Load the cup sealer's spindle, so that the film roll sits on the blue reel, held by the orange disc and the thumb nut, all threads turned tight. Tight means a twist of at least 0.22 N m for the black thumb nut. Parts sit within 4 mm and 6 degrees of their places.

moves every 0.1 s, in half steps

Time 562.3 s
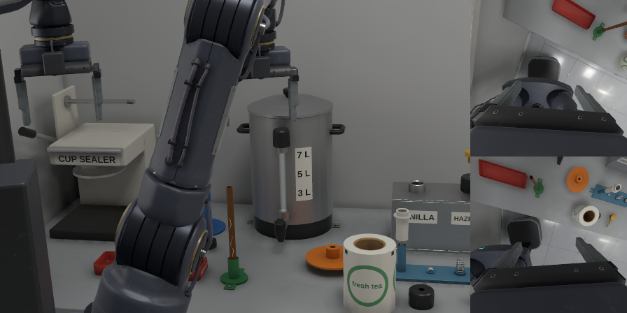C517 R511588580500600500599500512110e499531503 L427580564500600500599500511110e367529514

R498498496 L499498498
B503499505
L497500497 B510497519
B520495536
B529494550
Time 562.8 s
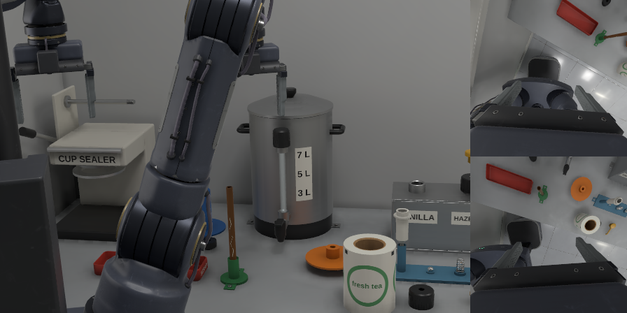C517 R505588592500600500598500519110e498531511 L422580569500600500598500519110e366529515

L498500505 B535493560
B536493563
R497498499 B535493562
B531493556
B523495541
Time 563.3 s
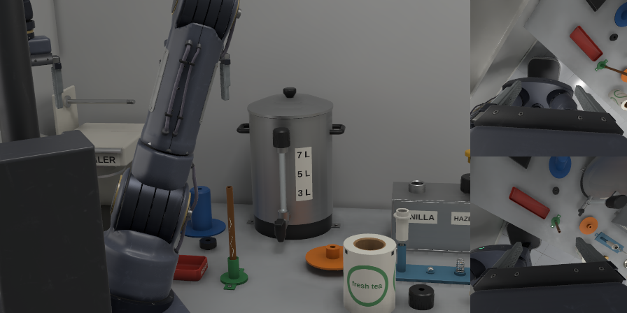C517 R479588628500600500591500540110e491531547 L404580587500600499592500540110e362529521

B513497524
hold
hold
hold
hold
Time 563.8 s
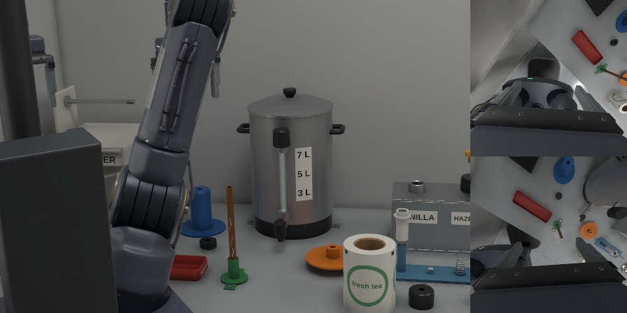C517 R476588630500600500590500543110e489531553 L402580587500600500591500543110e361529521

hold
hold
hold
R501508502500500500470
R501522508503502501500
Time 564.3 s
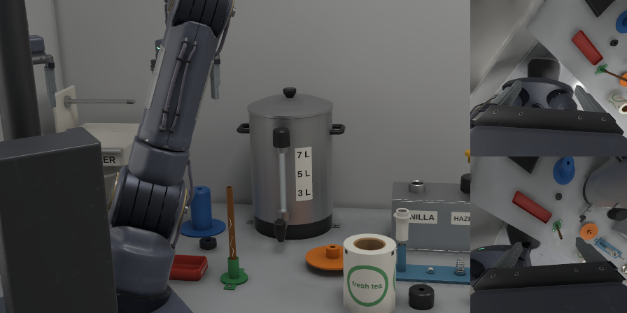C517 R476590631500600500590500543110e489531554 L402580588500600500590500543110e361529521

R502546521504506500500
R505568533507508501500
R507584547514512503500
R509586557519516503500
R511582571524520505500
